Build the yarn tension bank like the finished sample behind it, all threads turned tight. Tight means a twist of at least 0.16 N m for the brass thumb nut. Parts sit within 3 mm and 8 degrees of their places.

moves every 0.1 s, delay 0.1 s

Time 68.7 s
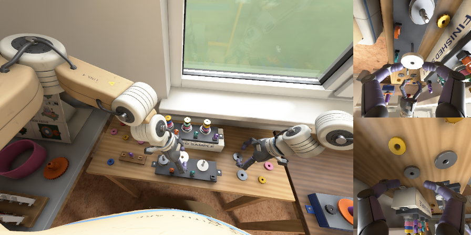C552 R564638309466591522446500416046t500468630i500531631e628546266 L508624301540591505488500599038t500529630i500474631e432539314

R498511500 L501507500
R498513500e496506504 L500509499
R499510499e497504503 L498516499t500490496i500518491
R499505499 L498521499t500488495i500521489
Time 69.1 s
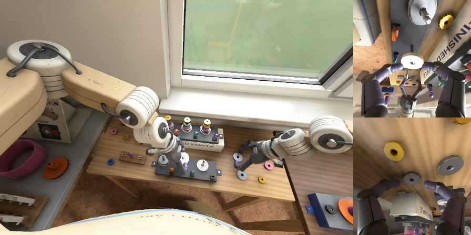C552 R564643309466591522445500416046t500468630i500531631e626548267 L508628301540591505488500599038t500529630i500474631e433541314

R499502499 L497524499t500486494i500523487
L498522499t500484493i500526485e500515498
L498517499t500482491i500528482
L498510499t500480490i500531480
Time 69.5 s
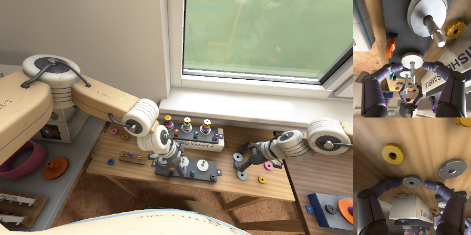C552 R564644309466591522445500416046t500468630i500531631e626549267 L508638301540591505488500599038t500529630i500474631e433548313

L498504499
hold
Lt500479489i500530481
hold
Rt500503500i500495500 Lt500484492i500524487
R499499499 Lt500494498i500509497
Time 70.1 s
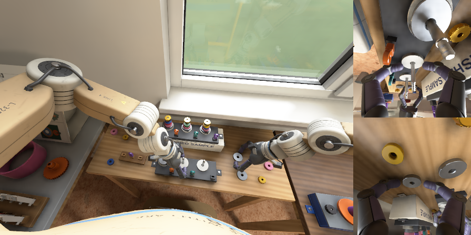C552 R564644309466591522445500416046t500468630i500531631e626549267 L508640301540591505488500599038t500529631i500474631e433550313

Rt500505500i500495500 L498498499t500501500i500499500
Rt500506500i500495500 L498492499500499500500t500503500i500497500
Ri500495500 L497485500500497500500t500506500i500494500
Rt500499500i500499500 L492478503500491500500t500505500i500493500
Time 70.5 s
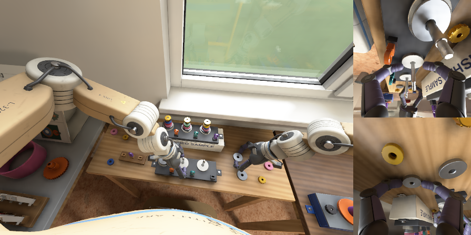C552 R564644309466591522445500416036t500473630i500526631e626549267 L508639301540591505487500599039t500530631i500474631e433549313

Rt500505497i500488495 L486474506500485500500t500502499i500495500
Rt500513493i500477487 L479476509500482499500t500499499i500498500
Rt500519490i500471482 L473481511500482500500
Ri500473483 L470487513500482500500
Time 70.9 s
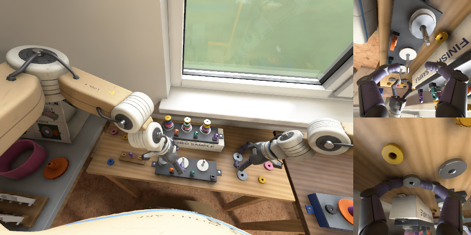C552 R564644309466591522445500416033t500474630i500523630e626549267 L502629304539591513468500595049t500534630i500468631e429543314

R499498499t500520490i500471483 L469490513500482500500e480487499
R499491499 L469492513500482500500
R498482499t500521489 L468492514500482501500
R491470495500499500500 L468492514500482501500
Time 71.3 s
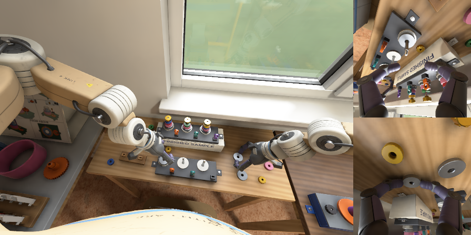C552 R564642309466591522445500416032t500474631i500523630e627547267 L488624311534591524441501581048t500533630i500468631e418537313

R481463489500497500500 L469493513500482500500
R468465483500496500500 L468493514501481500500
R458473480500495500500e480487524 L468493513500481500500
R451480485500496500500 L469492514500482500500
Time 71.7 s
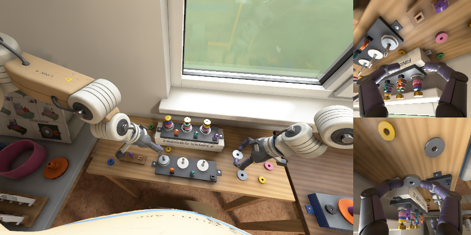C552 R554629304465591521449500414032t500475631i500523631e624541272 L474622317526591532422500562048t500533630i500468631e409534311

R447484491500496500500 L469492514500482501500
R445486495499496500500 L469493514500482501500
R446488498499496500500 L470493513500482500500
R446490500500495500500e448493528 L470492513500482500500e486489494
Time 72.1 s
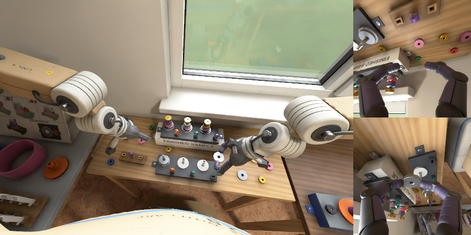C552 R535623300464591519453500412032t500475631i500523631e611539284 L463619323517591537409500542048t500533630i500468631e404531309

R447492501500495500500e448495522 L470492514501482501500
R454498501500497501500e455499515 L469492514500482501500
R463504501500498501500e463506509 L469492514500481500500
R477507500501498501500 L470492514500481500500
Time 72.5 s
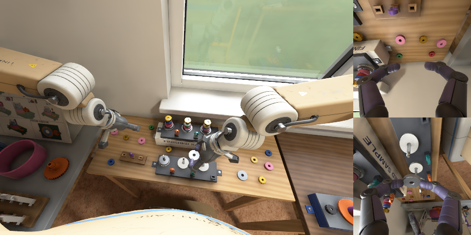C552 R513621301463592516459500409032t500475631i500523631e589537294 L450617330507591540401500516048t500533630i500468631e398528306

R491508499 L471493514500482501500
R499505499 L471496514500482501500
R501501499500499500500 L470500514500482501500
L473509512501482500500
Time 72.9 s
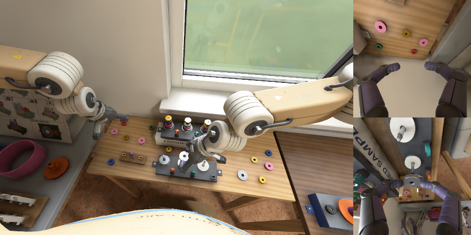C552 R507624301462591516460500408032t500475631i500523631e584540295 L436615336496592540401500489048t500533630i500468631e393526303

R500499499500500500500 L478518510501481500500
L487526506500481501500
L496530503500482501500
L500531500501483500500
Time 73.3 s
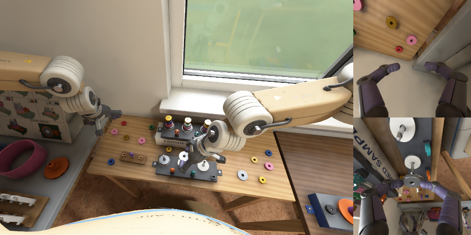C552 R507624301463591516461500408032t500475631i500523631e584540295 L426623341485592537408500462048t500533630i500468631e393531303

L501530499501484500500
L501522499501488500500
L501513499500492500500e512509505
L501505498e506501503
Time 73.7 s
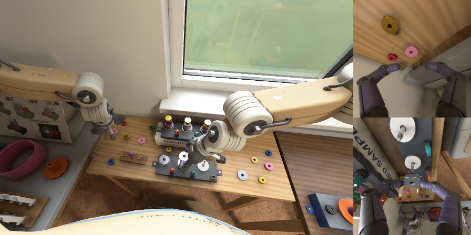C552 R507624301462591516461500408032t500475631i500523631e583540295 L426635341476591533419500442048t500533630i500468631e401540307

hold
hold
hold
hold
hold
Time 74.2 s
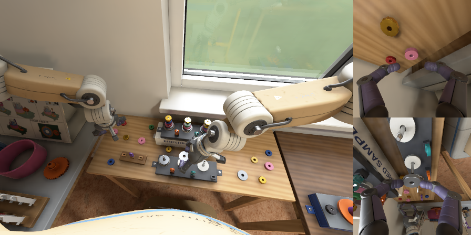C552 R507624301462591516461500408032t500475631i500523631e583540295 L426637341476592532420500440048t500533630i500468631e402540308

R502499498 L502497499
R503499498 L503497499
hold
hold
hold
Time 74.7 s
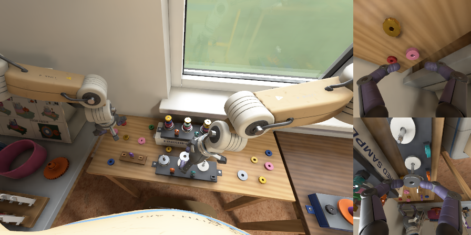C552 R507624301462591516461500408032t500475631i500523631e584540295 L426637341476592532420500440048t500533630i500468631e402540308

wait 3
R501502499 L501502499t500498500i500503499
R500505498 L501507499t500491498i500513495
R500507498 L501511499t500497500i500505499
R500508499 L501512499501500501500t500488496i500517494
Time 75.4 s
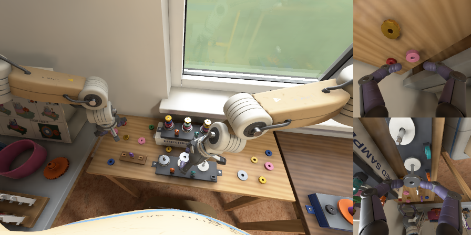C552 R507626301463591516461500408032t500475631i500523631e584541295 L427639341476592532420500440037t500528629i500474628e403541308

R501513499 L501509498t500501501i500496503
R501518499 L501505498
R502520499
R502518499 L501499499
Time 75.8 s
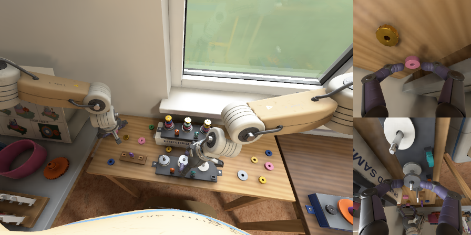C552 R507634301462591516461500408032t500475631i500523631e584548294 L427643341475591533420500440037t500528630i500474631e404544308

R502514499
R502509498
R502504499t500520487
hold
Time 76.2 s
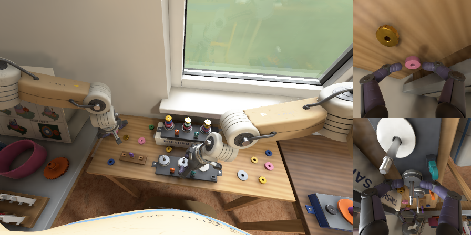C552 R507638301462591516461500408031t500475631i500523631e583551293 L427643341475591533420500440039t500528630i500472631e404545308

hold
hold
Rt500510495i500483493 L500499499t500494500i500505500
R501498498t500500501i500499500
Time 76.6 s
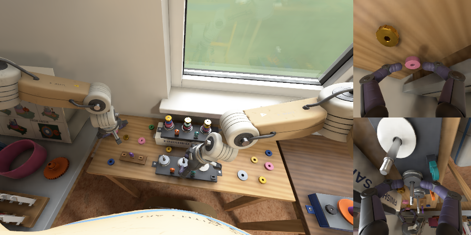C552 R507638301463591516461500408031t500476630i500524631e583551293 L427643341475591533420500440039t500528630i500472631e404545308

R501492498t500497500i500502500 Li500505500
R503485499500500500500t500495500i500504500 L501499499t500497500i500505500
R510474498t500492500i500508500 Li500505500
R520467496t500495500e519473499 Lt500500499i500505498
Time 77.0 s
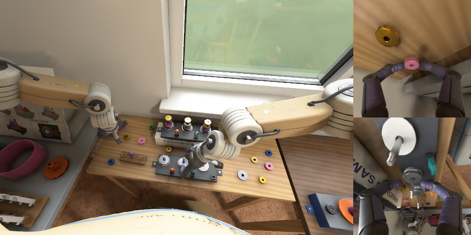C552 R509632301463591516461500408039t500471631i500527631e585547294 L427643341475591533420500440027t500522630i500478631e404545308

R535475494e534477493 Lt500493495i500516491
R547489492 Lt500485491i500525483
R553501490 Lt500483490i500526483
R552507489i500500499 L501497499t500481490i500528483
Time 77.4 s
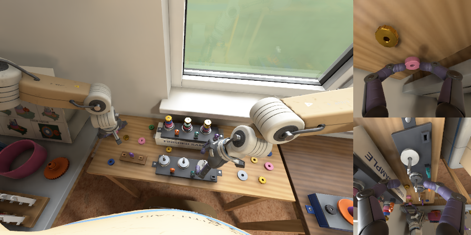C552 R527627298462591516461500408046t500468630i500531631e604541288 L426644341475591533420500440025t500522629i500480629e404545308

R551512489 L501491499t500480489
R550513489 L501484498500501500500
R550514489 L507481494500507500500i500528482
R548514489e536501461 L516481491500513500500
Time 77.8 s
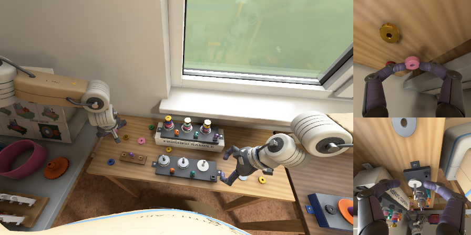C552 R548632293462591516461500408046t500468630i500531630e624545272 L428639340477591534418500443025t500522630i500480630e403542308

R541512490e526499467 L521485489500517500500
R534510492 L523488488500518500500
R524506495 L524491487500518500500
R515503497 L525492486500519500500
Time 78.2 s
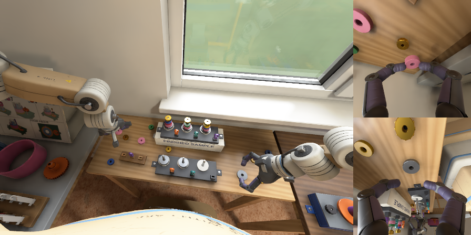C552 R563637290462591516461500408046t500468630i500531630e633545259 L437633336486591539406500466024t500522631i500481630e404539309

R506501498 L525493486500519500500
L524493486500518500500e509496503
L525493486500518500500t500484489i500523486e510495504
L525493486499519500500t500487492i500518491e507496503
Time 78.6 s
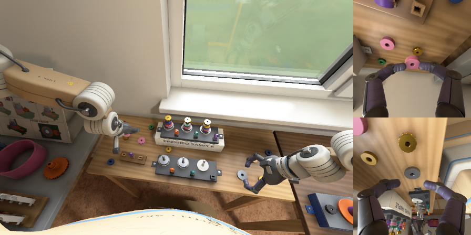C552 R565637290463591516461500408046t500468630i500531630e633545258 L449631330497591541400499493024t500522631i500481630e407537311

L524493487499518500500t500491494i500513494e507497502
L525493486500518500500e508498503
L525493487500518499500e506498502
L525493486500519499500
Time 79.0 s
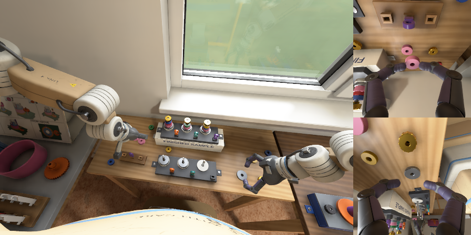C552 R565638290463591516461500408046t500468630i500531630e633545258 L458629325506591540401499517024t500522630i500481631e410537311

L524493487500519500500
L524492487500518500500
L524493487500518500500
L525493486500518500500
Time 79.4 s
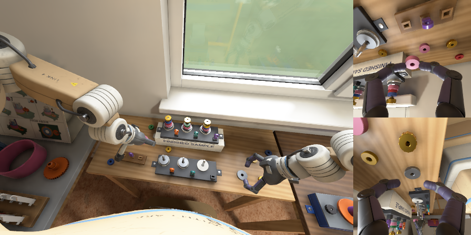C552 R565637290463591516461500408046t500468630i500531630e633545258 L469626320517591537410499543024t500522630i500481631e414536312

L525493486499518500500
L525493487499518499500
L524493488500518499500
L524493487500518500500
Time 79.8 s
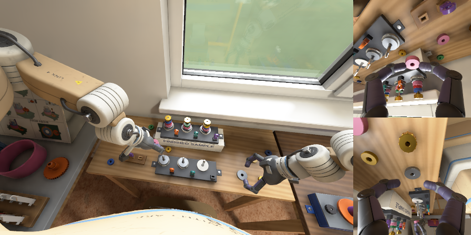C552 R565637290463591516461500408046t500468630i500531630e633545258 L480623315527591531425500566024t500522630i500481631e418535313

L524493487500518500500e512496501
L524493487500519500500
L524493487500519499500
L524493487500518499500
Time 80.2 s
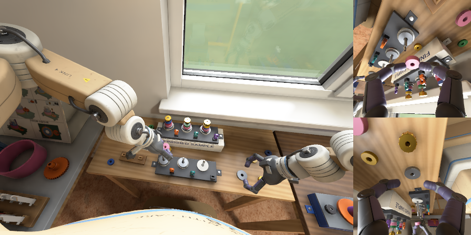C552 R564638290463591516461500408046t500468630i500531630e633545258 L491621309534591523446499584024t500522630i500481631e423534314

L525494487500518500500
L525496488500518500500
L524500488500518500500
L521505488500517499500
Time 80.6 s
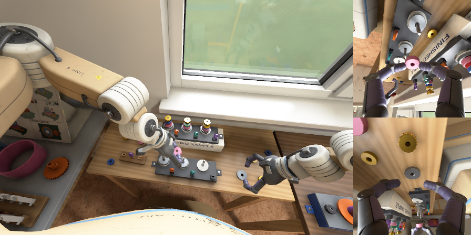C552 R564638290463591516461500408046t500468630i500531630e633545258 L502620304538591513470499595024t500522630i500481631e429534314

L514508492500513499500
L506508496500509500500
L501505498500505500500
hold
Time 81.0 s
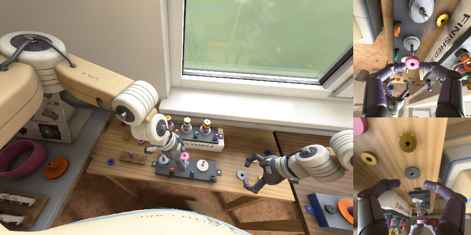C552 R564638290463591516461500408046t500468630i500531630e633545258 L508623301540592506487499599024t500522630i500481631e433538314

hold
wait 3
R498498500 L498499499
L497499499
hold
